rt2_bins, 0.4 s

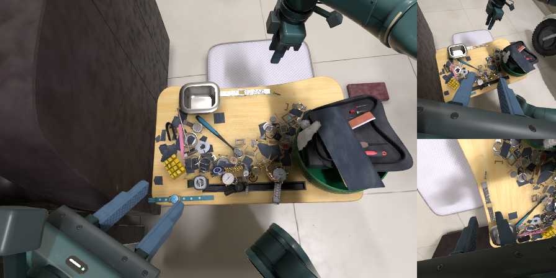R 488 -509 192, 12 12 -99, -70 71 1, 30. L 359 -84 439, 19 -71 -67, -96 -26 0, 40. Camera 274 -127 729, 31 -17 -94, -71 -70 -10

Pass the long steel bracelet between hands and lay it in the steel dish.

0 127 128 105 128 128 128 184 128 128 105 128 128 128 163
